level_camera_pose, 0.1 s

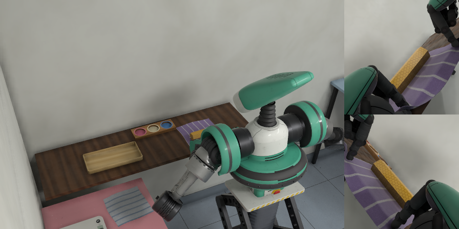R 297 1390 1588, -39 82 42, -70 -56 43, 0, tips 13 31 123, 20 42 122, 7 45 63, -10 43 56, -22 42 51. L 145 1390 1517, -4 82 58, -17 56 -81, 0, tips 15 -38 125, 17 -51 125, 6 -44 64, -9 -41 57, -21 -41 52. Base. Camera 1403, 0 61 80, 100 0 0
R574848647461582542430444543000t500500500i500500500m500500500r500500500l500500500 L536847629496582558483556419000t500500500i500500500m500500500r500500500l500500500 B500500500

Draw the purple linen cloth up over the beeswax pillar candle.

Rt503508498i499492497 Lt501486495i502513495m500499499r499497499l500499500
